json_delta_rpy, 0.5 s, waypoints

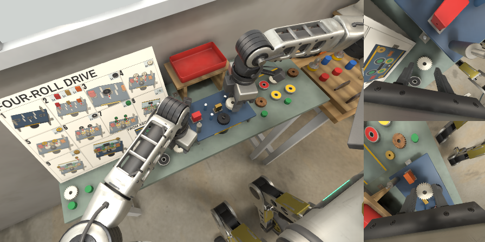R 423 -21 115, 0 0 -100, -92 40 0, 38. L 418 189 42, 1 0 -100, -91 -41 -1, 52. Camera 211 267 624, 42 -20 -89, -51 -86 -4

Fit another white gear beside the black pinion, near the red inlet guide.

{"right": {"position": {"x": 0.0, "y": 0.0, "z": -10.0}, "grip": 0.26}, "left": {"position": {"x": 0.0, "y": 0.0, "z": -24.0}}}
